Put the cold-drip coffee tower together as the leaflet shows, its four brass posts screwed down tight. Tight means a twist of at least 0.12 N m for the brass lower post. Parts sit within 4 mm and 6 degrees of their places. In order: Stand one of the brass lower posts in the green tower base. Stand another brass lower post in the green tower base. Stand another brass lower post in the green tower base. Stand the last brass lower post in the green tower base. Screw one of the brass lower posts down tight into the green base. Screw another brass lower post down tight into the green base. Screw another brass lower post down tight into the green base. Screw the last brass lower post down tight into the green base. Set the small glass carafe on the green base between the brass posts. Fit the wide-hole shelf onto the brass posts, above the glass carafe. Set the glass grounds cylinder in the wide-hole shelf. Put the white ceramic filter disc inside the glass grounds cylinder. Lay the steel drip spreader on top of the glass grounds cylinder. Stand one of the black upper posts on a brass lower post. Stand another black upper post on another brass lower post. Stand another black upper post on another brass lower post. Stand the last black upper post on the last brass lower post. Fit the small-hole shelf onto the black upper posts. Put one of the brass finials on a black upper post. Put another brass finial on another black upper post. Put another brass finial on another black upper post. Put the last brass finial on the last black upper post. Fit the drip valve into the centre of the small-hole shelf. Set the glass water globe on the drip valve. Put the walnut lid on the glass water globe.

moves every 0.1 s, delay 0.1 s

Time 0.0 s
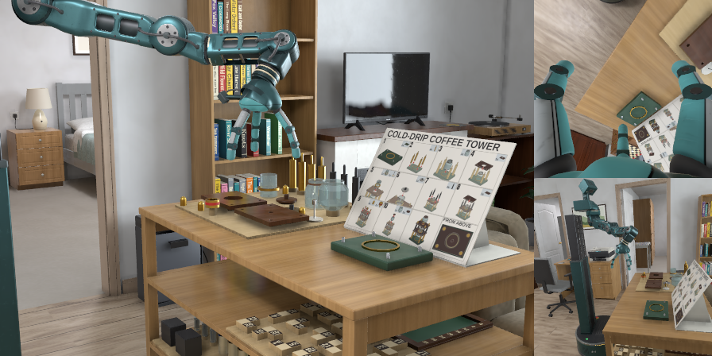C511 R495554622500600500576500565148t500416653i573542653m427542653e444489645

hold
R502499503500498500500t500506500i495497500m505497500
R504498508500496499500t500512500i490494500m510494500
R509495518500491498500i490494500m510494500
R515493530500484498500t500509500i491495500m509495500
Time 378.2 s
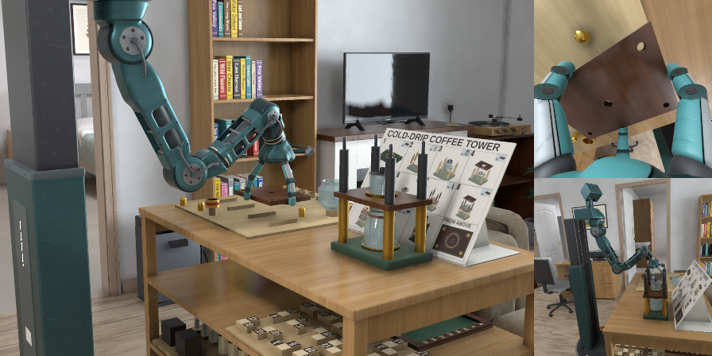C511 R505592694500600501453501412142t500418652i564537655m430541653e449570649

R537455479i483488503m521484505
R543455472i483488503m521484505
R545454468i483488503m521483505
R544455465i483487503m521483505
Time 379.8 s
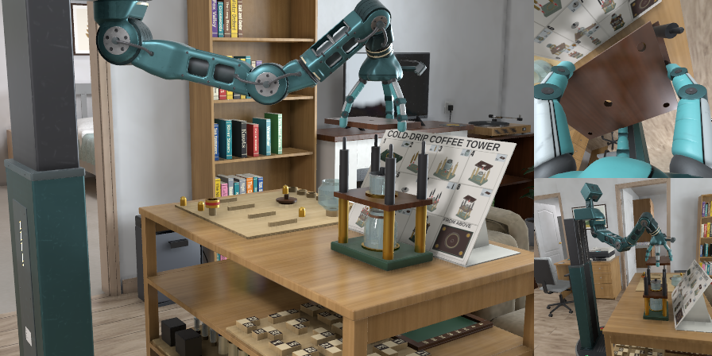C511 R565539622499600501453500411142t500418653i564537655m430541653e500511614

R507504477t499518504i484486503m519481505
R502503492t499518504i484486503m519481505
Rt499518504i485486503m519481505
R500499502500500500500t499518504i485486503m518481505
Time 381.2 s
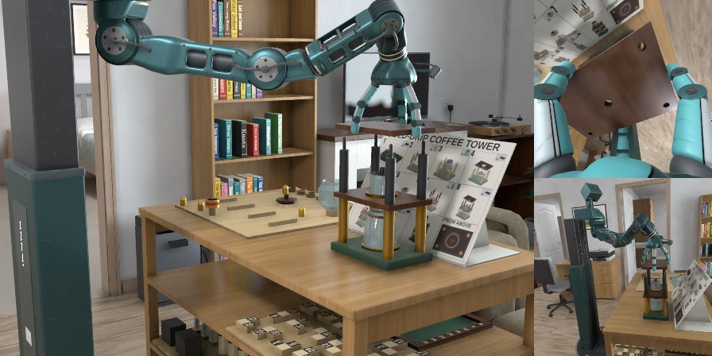C511 R568541613500600501453500412142t500418653i564537655m430541653e500509611

R499510501t499519504i486486503m518480504
R500507501t499519504i486486503m517480504
R499506500t499520504i486486503m517480505
R499505500t499520504i486486503m517480505
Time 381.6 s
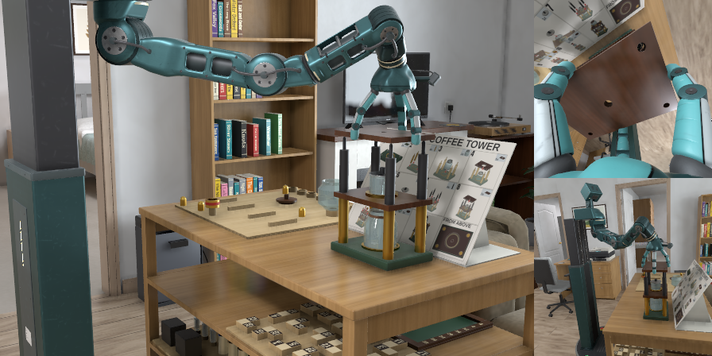C511 R568544613500600501453500412142t500418653i564537655m429541653e500512611

R499505500t499519504i487486503m517480505
R500504500t499519504i487486503m518479505
Rt499519504i487486503m518479505
Rt499519504i487486503m517479505
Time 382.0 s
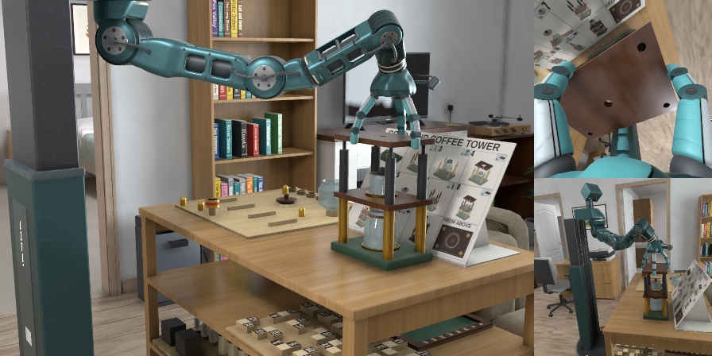C511 R567546613500600501453500412142t500418653i564537655m429541653e499513611

Rt499519504i487486503m517479505
Rt499519504i487486503m517479505
Rt499519504i487486503m517479505
Rt499519504i487487503m517479505
R500500500t499519504i488487503m517479505
R500504500t499519504i488487503m517479505
R499509500t499519504i488487503m517479505
R499512500t499519504i488487503m517479505
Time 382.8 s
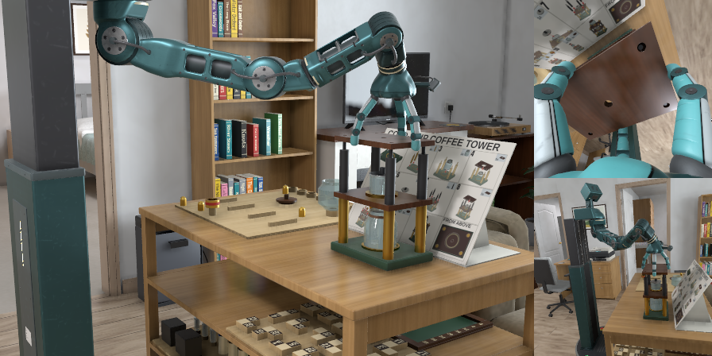C511 R567548613499600501453500412142t500418653i564537655m429541653e499514611

R500512500t499519504i488487503m517478505
R500508500t499519504i488487503m517478505
R499505500t499519504i488487503m517478505
Rt499519504i488487503m517478505
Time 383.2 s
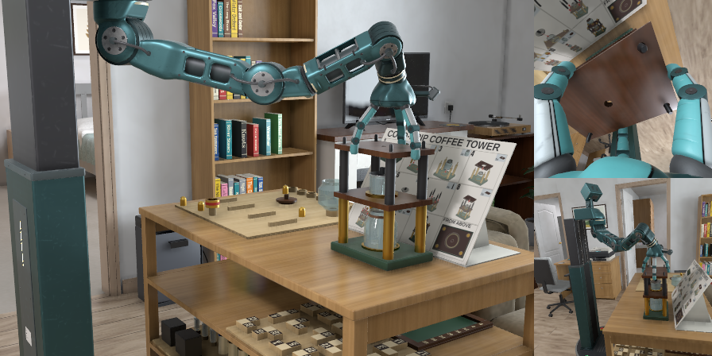C511 R567552613500600501453500412142t500418653i564537655m429541653e499516611

Rt499519504i488487503m517478505
Rt499518504i488487503m517478505
Rt499519504i489487503m517478505
Rt499519504i489487503m517478505
Rt499519504i489487503m517478505
Rt499514503i491491502m513484504
Rt500505501i497497501m504495502
Rt500499500i501500500m499500500
R500500501t500499500i501501500m499501500
Rt500499501i502501500m499501500
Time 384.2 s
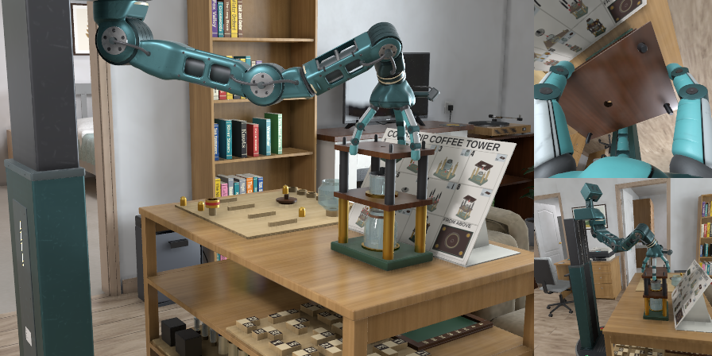C511 R567552613500600501453500412146t500416652i566538655m428542652e498516611

Rt500499500m498501499
R500500500t500494498i506503497m496503497
Rt500493496i508505496m493504496
Rt500495497i509505495m495503497
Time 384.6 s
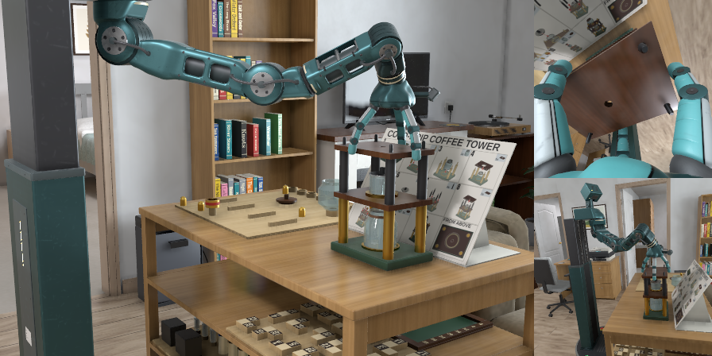C511 R567552613499600501453500412148t500411650i571541653m424544650e499516611

Rm498501499
Rt500501500i504502498
hold
Ri502501499
hold
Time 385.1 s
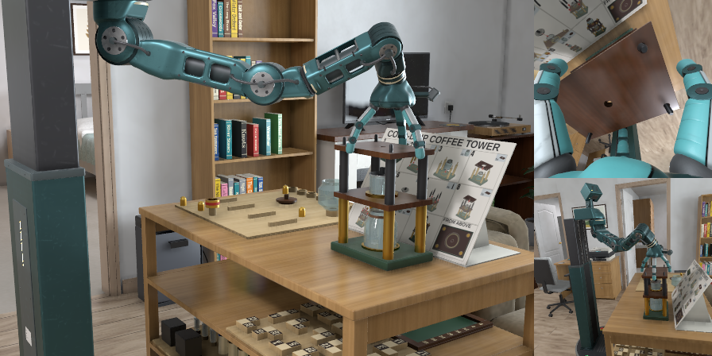C511 R567552613499600501453500412148t500410649i578545649m422545649e499516611

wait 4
R500499500
R500493500
R500485501500499500500
R499476506
R499470514500498500500t500503502i497498502m503499502
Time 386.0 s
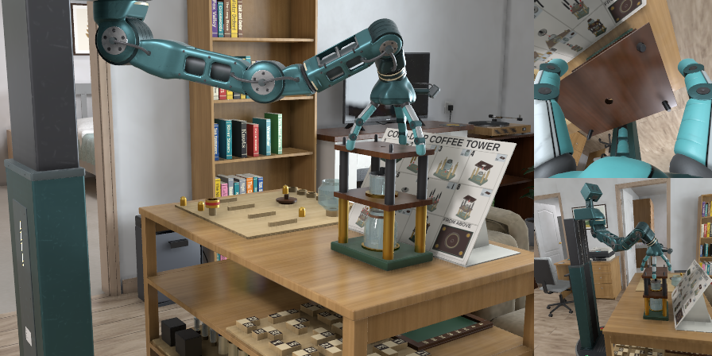C511 R567550613499600501454500411148t500410649i578545649m422545649e499514611

R498475530500496500500t500509503i492496503m507496503
R496484545500494500500t500512503i489494503m511494503
R493496559500493501500i490494502m510494502
R490503566500492500500i491495501m509495501
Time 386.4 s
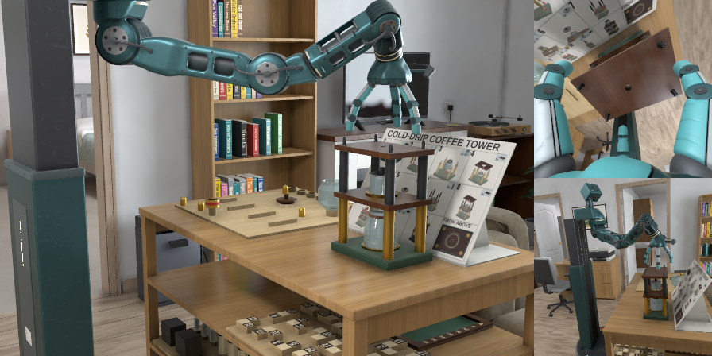C511 R567540624500600501459501409148t500418652i572541652m427542652e501511617

R486508568500491500500i490494500m510494500
R482512567500491500500t500503500i490494500m511494500
R479515566500491500500t500508500i490494500m511494500
R476518564500492501500t500510500i490494500m511494500
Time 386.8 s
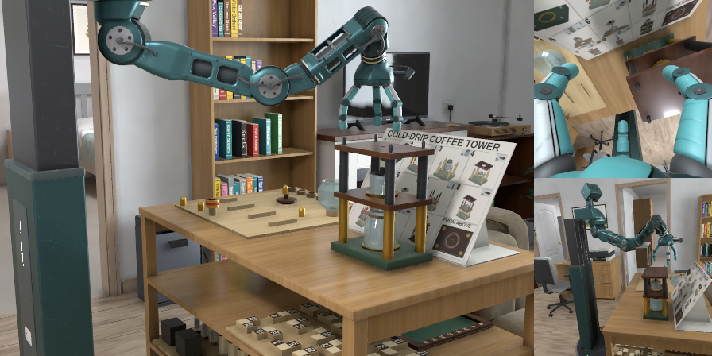C511 R561542652500600500470500405127t500423652i560534652m440535652e500519633

R473519562501492501500t500510500i489494500m511494500
R471520561501491500500t500508500i490494500m511494500
R468520559500491500500t500508500i490494500m511494500
R465520556500491500500t500509500i490494500m511494500
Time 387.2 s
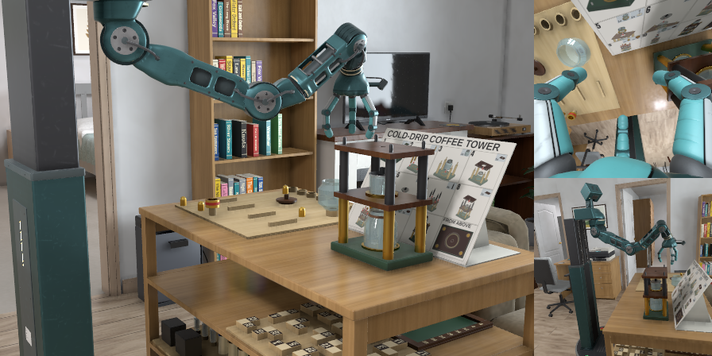C511 R549551681499600500484500401097t500436653i547527652m454527652e492531651

R462520554500491500500t500510500i490494500m510494500
R460520552501491500500t500510500i490494500m510494500
R458519550501491500500t500510500i490494500m510494500
R456519547500491500500t500511500i490494500m510494500
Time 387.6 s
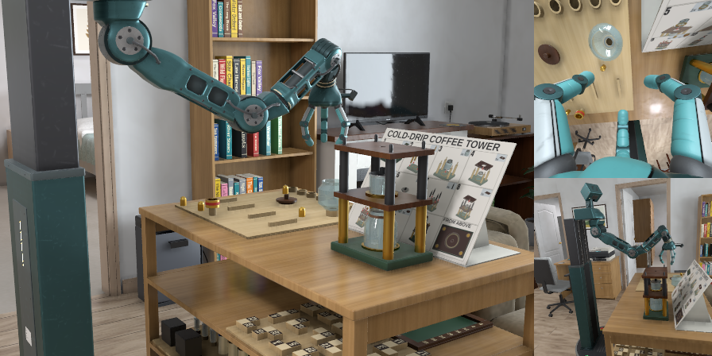C511 R533560704500600500496500400072t500448653i535520653m466520652e482539663

R454520544500491500500t500512500i489494500m510494500
R452520542500491500500t500512500i490494500m509495500
R450520539500492501500t500512500i495497500m504498500
R449520537501492501500t500512500i496498500m503498500
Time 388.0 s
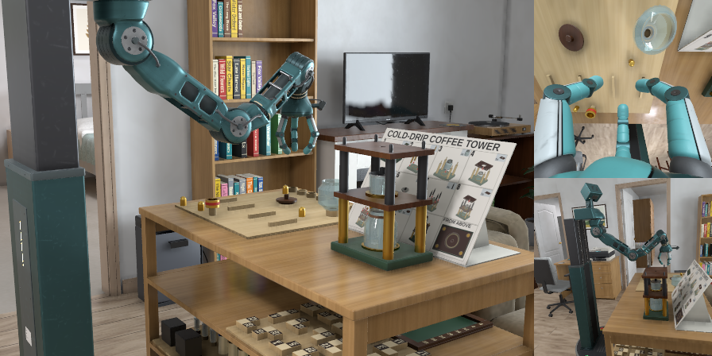C511 R514568722500600500509500400045t500462653i523513653m477513652e470547672

R448520533501491500500t500512500
R447520530500491500500t500503499i493496498m507496498
R445520527500491500500t500502500i499500500m501500500
R444520525500491500500t500503499i498499499m502499499
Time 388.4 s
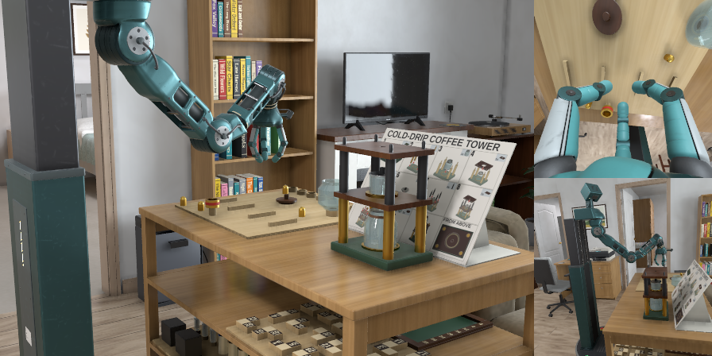C511 R492576735500600500522500402031t500473652i519511652m481511652e457553676

R443520522500491500500t500510498i493496497m507496497
R443519519501491501500t500503500i502501500m498501500
R443519516501491501500i503502501m497502501
R443520513500491500500
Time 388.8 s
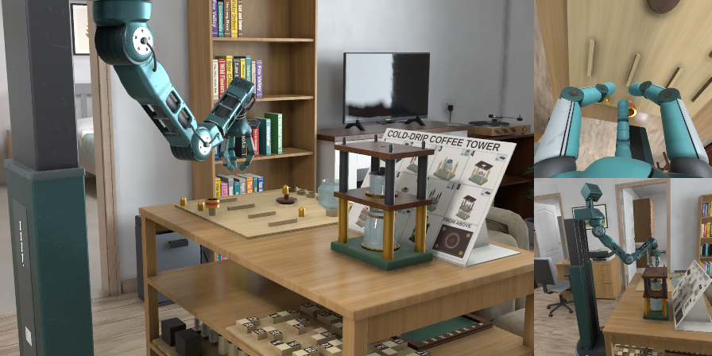C511 R471583744500600500533500405022t500479651i516509650m484509650e447558678

R442520509500491500500
R443520507500492500500
R448520504501492500500t500499500
R456520502501493501500
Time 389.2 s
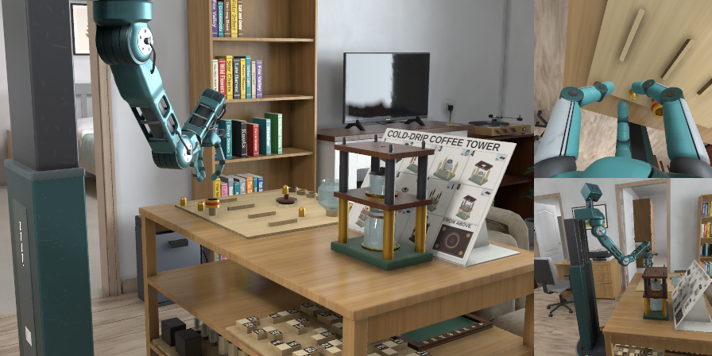C511 R445593748501600500545499411031t500476652i521512652m479512652e433564676

R469517500500495501500
R483512499
R493506499
hold
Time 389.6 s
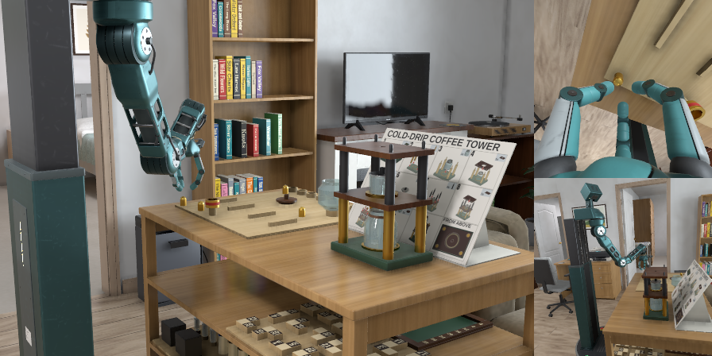C511 R434599748500600500551500414032t500476652i521512652m479512652e429565674

hold
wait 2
R499502503
R498505506501499500500
R498511506
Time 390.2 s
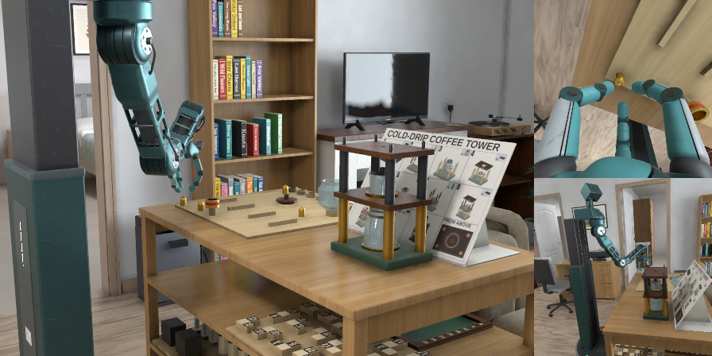C511 R433600749500600500550500414032t500476652i521512652m479512652e428565674

R499516504
R499520501
R500520500500500500500t500502500i498499500m502499500
R500515500t500508500i493496500m507496500
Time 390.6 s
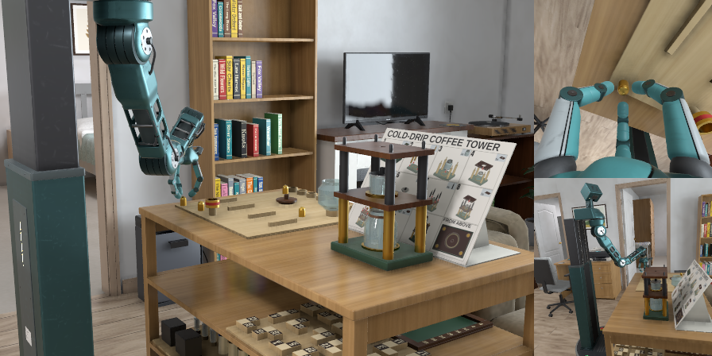C511 R433605751500600500551500414032t500476652i521512652m479512652e428566673

R500508500t500511500i490494500m510494500
Rt500511500i491495500m510494500
Rt500504498i494497497m506497497
Rt500508495i488493492m512493492
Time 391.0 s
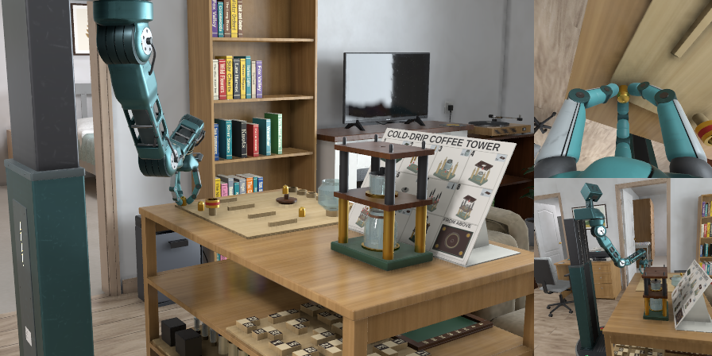C511 R433610751500600500551500414017t500484653i515508653m485508653e428566672

Rt500514491i480489486m519489486
Rt500515492i480488487m520489487
Ri481489488m519489488
hold
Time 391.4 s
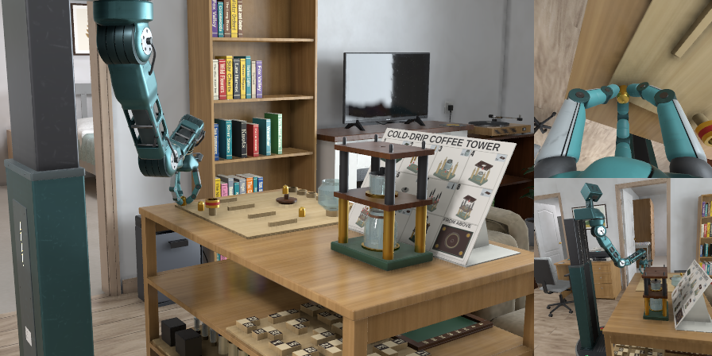C511 R433610751500600500551500414014t500485651i513508651m487508651e428567672

hold
R500493500
R500485500
R500471500
R502461500
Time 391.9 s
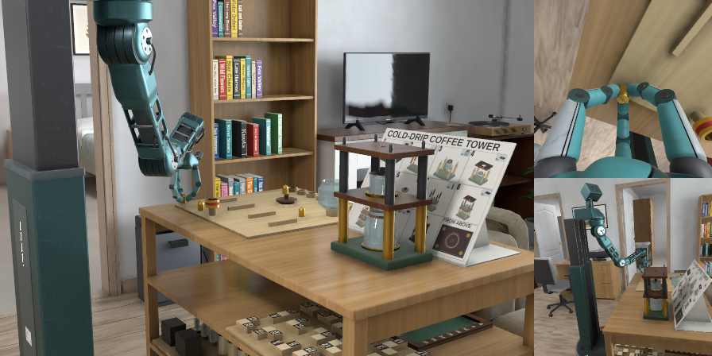C511 R433606751500600501551501414014t500485651i513508651m487508651e428566673

R508457500500502500500
R516461500500504500500
R530468499499506500500
R544474498499508500500
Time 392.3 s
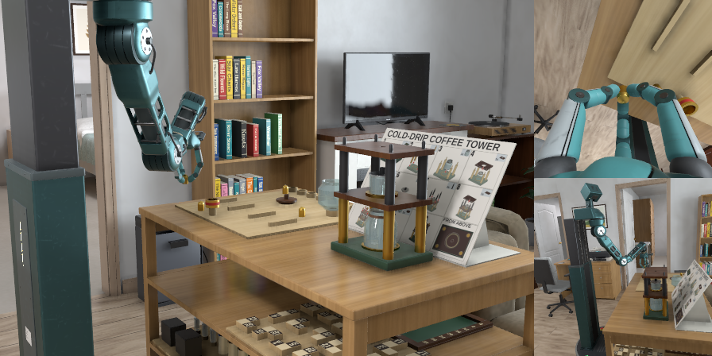C511 R437589751500600501548501412014t500485651i513508651m487508651e432562679

R554478495500511500500
R559481492500512500500
R560482488500512500500
R560482486500512500500
